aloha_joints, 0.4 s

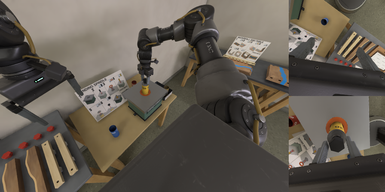R joints 116 46 -130 95 -68 16 44, 535 -414 321, 0 0 -100, -100 -4 0, 46. L joints 151 2 -122 110 -40 48 -132, 404 29 543, 0 0 -100, -42 91 0, 110. Torso joints 809. Base. Camera 110 -51 782, 51 -42 -75, -64 -77 0
[2.640, 0.036, -2.122, 1.921, -0.697, 0.845, -2.311, 1.00, 2.028, 0.798, -2.274, 1.656, -1.184, 0.283, 0.764, 0.42, 0.809, 0.000, 0.000, 0.000]

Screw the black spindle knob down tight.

[2.639, 0.036, -2.122, 1.921, -0.697, 0.843, -2.310, 1.00, 2.017, 0.803, -2.254, 1.652, -1.200, 0.276, -0.129, 0.42, 0.810, 0.000, 0.000, 0.000]
